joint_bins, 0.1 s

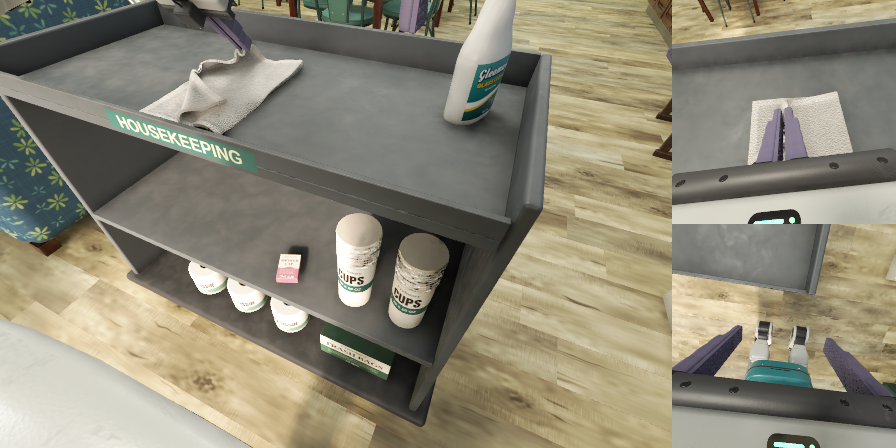R joints 155 -4 -122 62 -19 101 -128, 372 21 1088, 0 0 -100, 0 -100 0, 128. L joints 113 57 -109 61 -86 53 9, 702 507 920, 70 5 -71, 8 -100 0, 4. Torso joints 170. Camera 142 34 1140, 62 30 -72, 43 -90 0

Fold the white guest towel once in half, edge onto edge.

128 128 128 128 128 128 128 255 121 124 131 114 134 125 117 7 128
